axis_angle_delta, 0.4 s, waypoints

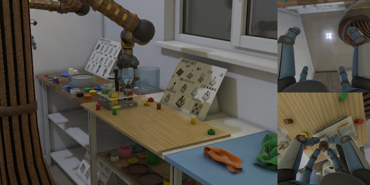R 550 -8 137, 0 0 -100, -30 96 -1, 44, tips 0 -32 179, 32 0 179, 0 32 179, -32 0 179. L 111 655 309, 0 0 -100, 66 -75 0, 195, tips 0 110 179, 110 0 179, 0 -110 179, -110 0 179. Base. Camera -548 -2062 698, 48 84 -25, 87 -49 0

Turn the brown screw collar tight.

right position: 0.0 0.0 0.0; gripper: 3.3; thumb: 0.0 0.7 0.0; index: -0.7 0.0 0.0; middle: 0.0 -0.6 0.0; ring: 0.6 0.0 0.0
left position: 0.0 0.0 0.0
